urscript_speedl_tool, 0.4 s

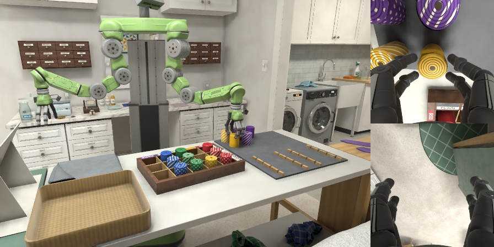R -793 356 1370, 0 100 0, 13 0 -99, 126, tips 18 -74 147, 18 74 147, -18 74 147, -18 -74 147. L 279 451 1357, 0 100 0, 45 0 -89, 51, tips 19 33 146, 18 -33 147, -18 -33 147, -18 34 146. Base. Camera 535, 0 27 96, 100 1 0

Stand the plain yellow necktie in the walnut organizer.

speedl(in_tool([0.000, 0.000, 0.000, 0.00, 0.00, 0.00]), a=5) # right
rq_move(0) # right
set_thumb([0.000, 0.000, 0.000]) # right
set_index([0.000, 0.000, 0.000]) # right
set_middle([0.000, 0.000, 0.000]) # right
set_ring([0.000, 0.000, 0.000]) # right
speedl(in_tool([0.000, -0.001, 0.009, 0.00, 0.00, 0.00]), a=5) # left
rq_move(152) # left
set_thumb([0.000, 0.000, 0.000]) # left
set_index([0.000, 0.000, 0.000]) # left
set_middle([0.000, 0.000, 0.000]) # left
set_ring([0.000, 0.000, 0.000]) # left
set_base([0.000, 0.000, 0.000])
